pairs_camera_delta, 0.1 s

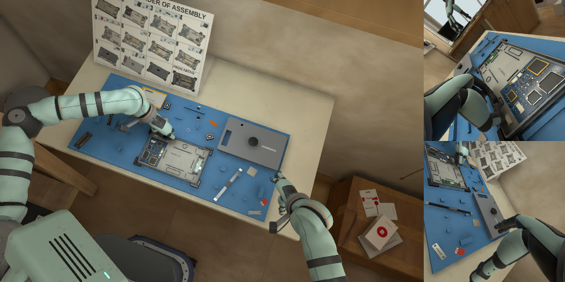R 189 155 883, -3 37 93, -15 -92 36, 81, tips 13 -10 103, 18 89 104, 3 90 105. L -160 -13 1054, -4 36 93, -93 -34 10, 2, tips 15 -29 91, 15 -49 92, 6 -38 53. Base. Camera 996, 3 -36 -93

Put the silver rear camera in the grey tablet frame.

R: position x=+0 y=+0 z=+0 thumb thumb_x=+0 thumb_y=+0 thumb_z=+0 index index_x=+0 index_y=+0 index_z=+0 | L: position x=-1 y=+1 z=+1 grip=-2 thumb thumb_x=+1 thumb_y=-4 thumb_z=-2 index index_x=+1 index_y=+4 index_z=-2 middle middle_x=+0 middle_y=+0 middle_z=+0
